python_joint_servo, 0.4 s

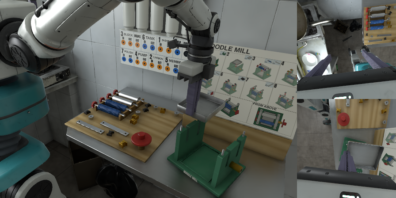R joints 11 123 -32 105 -60 66 -82, 314 -542 235, 0 1 -100, 98 -21 0, 2. L joints 132 55 -95 116 -54 105 -115, 331 230 406, 0 0 -100, 0 -100 0, 128. Torso joints 402. Base. Camera -250 -695 578, 77 42 -47, 49 -87 2
right.servo_j([0.186, 2.146, -0.558, 1.824, -1.045, 1.154, -1.436])
right.gripper.move(0.002)
left.servo_j([2.310, 0.959, -1.663, 2.029, -0.951, 1.832, -2.005])
left.gripper.move(0.128)
torso.move(0.402)
base.move(0.000, 0.000, 0.000)

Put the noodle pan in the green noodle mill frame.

right.servo_j([0.202, 2.076, -0.739, 1.747, -1.094, 1.048, -1.456])
right.gripper.move(0.000)
left.servo_j([2.310, 0.957, -1.664, 2.029, -0.952, 1.832, -2.005])
